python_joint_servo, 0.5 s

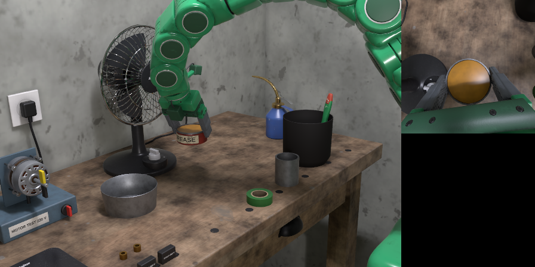R joints -36 11 8 20 -44 26 -66, 667 138 133, 14 -48 -86, -96 -30 1, 80. Camera -173 984 523, 65 -68 -32, -73 -68 -4
arm.servo_j([-0.622, 0.194, 0.140, 0.344, -0.767, 0.456, -1.154])
arm.gripper.move(0.080)

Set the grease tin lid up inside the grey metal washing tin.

arm.servo_j([-0.753, 0.229, 0.099, 0.295, -0.669, 0.480, -1.208])
arm.gripper.move(0.070)
